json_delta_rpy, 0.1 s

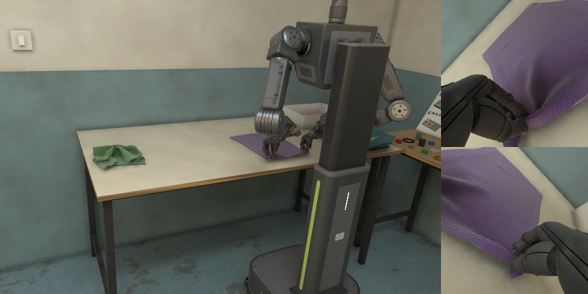R 212 -92 26, 0 -1 -100, 100 -1 0, 2, tips 14 46 103, 18 59 105, 4 60 105, -10 54 102, -23 55 92. L 229 100 24, 0 0 -100, -100 0 0, 0, tips 13 -30 105, 23 -41 105, 3 -43 106, -11 -38 102, -23 -40 91. Base. Camera -1075 1063 658, 83 -44 -36, -45 -89 6

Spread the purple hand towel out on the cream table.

{"right": {"position": {"x": -3.2, "y": 0.5, "z": -1.1}, "grip": 0.00}, "left": {"position": {"x": -3.4, "y": 0.4, "z": -1.2}}}
